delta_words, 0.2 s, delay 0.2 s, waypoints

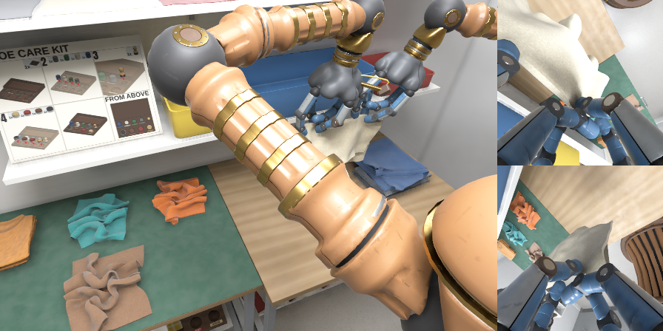R 332 451 770, -42 91 -5, 38 12 -92, 1, tips 0 -9 177, -21 0 142, -6 12 177, -47 0 179. L 185 452 708, -18 98 3, 48 11 -87, 5, tips 0 3 174, -21 0 142, 5 -22 179, -47 0 179. Base. Camera 920, 0 64 77, 100 -1 0

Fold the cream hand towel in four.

R up 35 close 1t500515490i500500501m506485492 L up 35 tipaway 0 close 5t500494496i500500500m495513493r499500500 B500500500
